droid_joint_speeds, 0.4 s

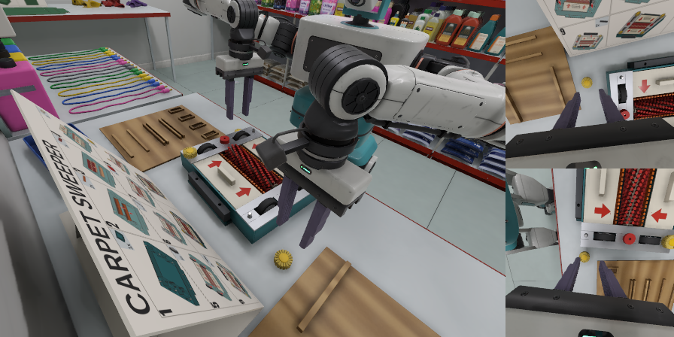R joints 120 55 -103 131 -70 88 -1, 326 -199 89, 1 0 -100, 97 -25 1, 46. L joints 99 24 -88 65 -85 99 -148, 571 163 90, -1 -1 -100, -18 -98 1, 46. Torso joints 231. Base. Camera 821 239 428, -62 -45 -65, -64 77 8

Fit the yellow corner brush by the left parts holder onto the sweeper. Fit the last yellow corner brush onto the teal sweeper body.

[-0.16, 0.06, -0.08, 0.19, -0.23, -0.12, -0.03, 0.64, -0.12, -0.03, -0.04, -0.09, -0.07, -0.13, -0.08, 0.64, 0.000, 0.000, 0.000, 0.000]
